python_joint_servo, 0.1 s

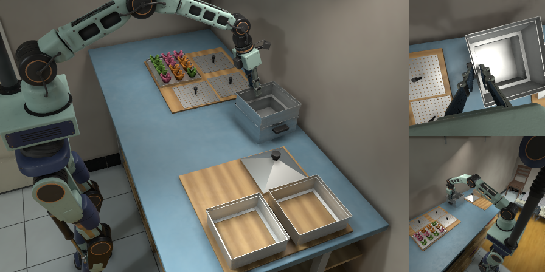R joints -4 63 -11 53 6 48 -9, 772 -35 969, 28 -9 -96, 9 -99 12, 19. Torso joints 446. Base. Camera 118 -1148 1822, 28 71 -65, 93 -37 0
arm.servo_j([-0.070, 1.095, -0.189, 0.932, 0.096, 0.841, -0.160])
arm.gripper.move(0.019)
torso.move(0.446)
base.move(0.000, 0.000, 0.000)

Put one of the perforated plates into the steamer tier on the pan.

arm.servo_j([-0.070, 1.078, -0.190, 0.933, 0.095, 0.857, -0.160])
